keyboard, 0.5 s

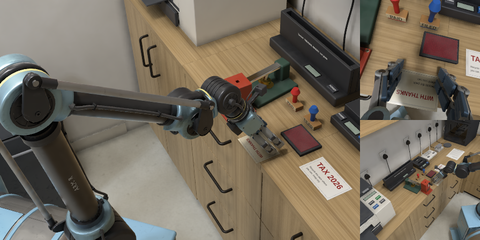R 150 1084 1050, 49 84 23, 42 0 -91, 77. Camera 1911, -6 69 72, 100 8 0

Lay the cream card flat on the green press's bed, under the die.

> a15 f1 s8 x1
